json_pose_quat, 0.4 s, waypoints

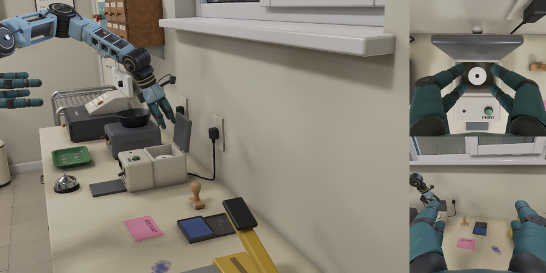R 453 -27 1291, 57 82 -7, 82 -57 0, 112, tips 19 -66 131, 19 66 131, -19 66 131, -19 -66 131. L 417 572 1066, 25 25 -93, 70 -71 0, 38, tips 18 27 131, 19 -27 130, -19 -27 130, -19 27 130. Camera 1165 -709 1447, -41 87 -29, 91 41 -5
{"right": {"position": [0.453, -0.027, 1.291], "rotation": [0.316, -0.647, -0.341, -0.604], "gripper": 0.112, "thumb": [0.019, -0.066, 0.131], "index": [0.019, 0.066, 0.131], "middle": [-0.019, 0.066, 0.131], "ring": [-0.019, -0.066, 0.131]}, "left": {"position": [0.417, 0.572, 1.066], "rotation": [0.070, -0.909, -0.375, -0.167], "gripper": 0.038, "thumb": [0.018, 0.027, 0.131], "index": [0.019, -0.027, 0.130], "middle": [-0.019, -0.027, 0.130], "ring": [-0.019, 0.027, 0.130]}}

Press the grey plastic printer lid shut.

{"left": {"position": [0.467, 0.619, 1.121], "rotation": [0.098, -0.895, -0.368, -0.234], "gripper": 0.039, "thumb": [0.018, 0.027, 0.132], "index": [0.019, -0.028, 0.131], "middle": [-0.019, -0.028, 0.131], "ring": [-0.019, 0.028, 0.131]}}
